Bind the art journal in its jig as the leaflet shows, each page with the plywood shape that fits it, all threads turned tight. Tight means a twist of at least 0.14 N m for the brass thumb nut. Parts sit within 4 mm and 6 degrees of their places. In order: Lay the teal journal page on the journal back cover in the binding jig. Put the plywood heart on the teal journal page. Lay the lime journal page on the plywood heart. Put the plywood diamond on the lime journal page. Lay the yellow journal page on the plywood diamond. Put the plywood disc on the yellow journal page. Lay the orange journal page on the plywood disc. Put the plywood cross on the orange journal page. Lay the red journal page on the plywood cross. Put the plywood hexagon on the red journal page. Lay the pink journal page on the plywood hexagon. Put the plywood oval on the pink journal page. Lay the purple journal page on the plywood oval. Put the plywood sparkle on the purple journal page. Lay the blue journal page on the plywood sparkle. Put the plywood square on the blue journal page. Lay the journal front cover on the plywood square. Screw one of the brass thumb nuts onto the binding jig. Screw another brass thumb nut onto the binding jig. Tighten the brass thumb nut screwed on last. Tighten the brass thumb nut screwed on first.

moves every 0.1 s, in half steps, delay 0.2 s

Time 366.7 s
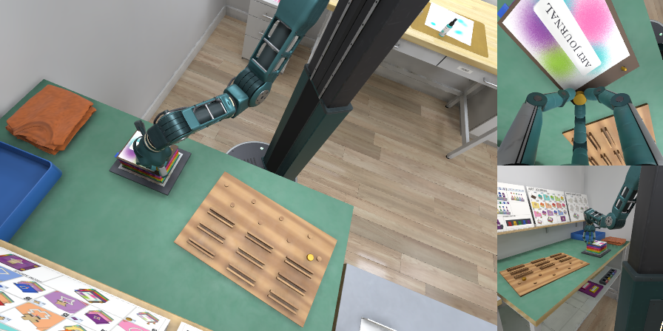C563 R455695338500600500599500484016t500483652i514508652m487508651e520642380

R500498500502618501500t500511495m514492492
R500498500502618501500
R500498500502612501500t500508496i489494494m511494494
R500498500500580500500t500503499i496498498m504498498
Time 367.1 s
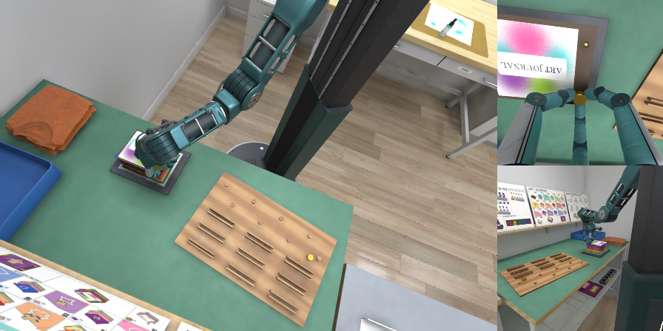C563 R455695338499600500554500416016t500483651i514508652m487508651e511632369

Rt500499500i501500500m499500500
R500498500500470500500t500499500i501501500m499501500
R500498500501414498500t500498500i501501500m498501500
R502500501501386498500t500498500i501501500m498501500
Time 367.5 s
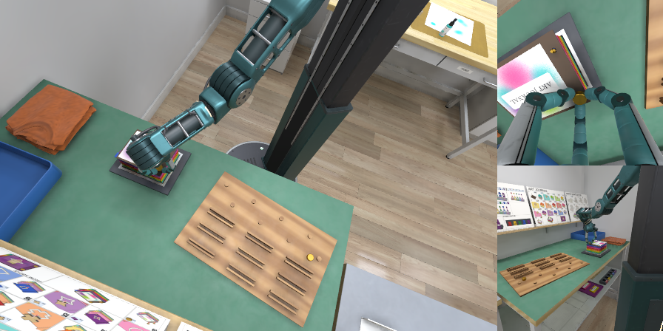C563 R454695337499600500530500405020t500481652i516509652m485508652e507627366

R501500502500382500500
R501500502499382502500t500500499i502501500m498501500
R499500502499382502500t500502501i498499501m501499501
R499500502500384500500t500503501i496498500m503498501
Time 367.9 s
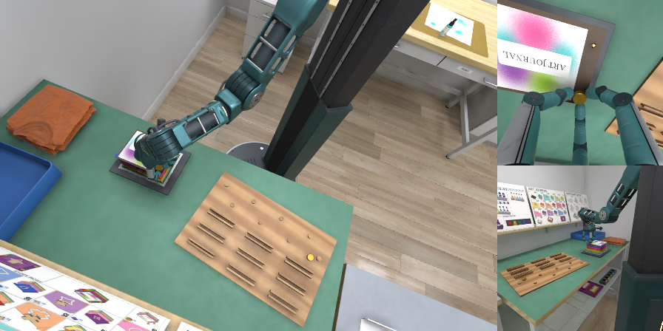C563 R455695338500600500590500457023t500479652i517510652m483510652e517639376

R499500502500390500500t500503501
R500500500499422502500t500502499i497498498m502499499
R498500499t500506496i491495495m508496495
R498502499500530500500t500510495i486492492m513492492
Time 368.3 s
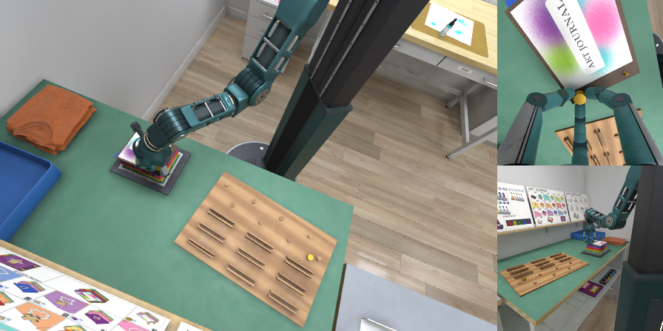C563 R455695338500600501596500528019t500481653i516509653m485509653e522644385

R500500500498584499500t500508496i489493494m510494494
R500500500500612500500m510494494
R500500500500618500500t500509496i487493493m512493493
R500498500500618500500t500510495i486492492m513492492
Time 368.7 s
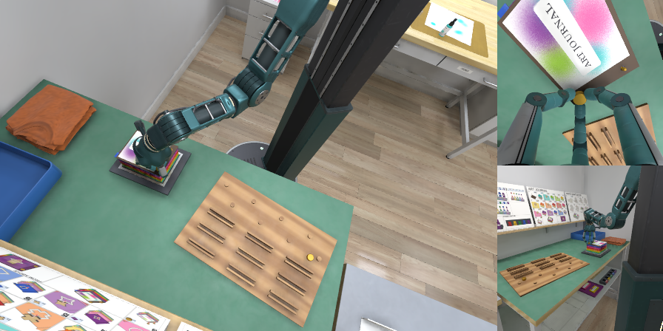C563 R455695338500600500599500484016t500483651i514508652m486508651e520642380

R500498500500618500500t500511495i485491492m514492492
R500498500502618501500
R500498500502612501500t500508496i489494494m510494494
R500498500502578501500t500503499i496498498m504498498
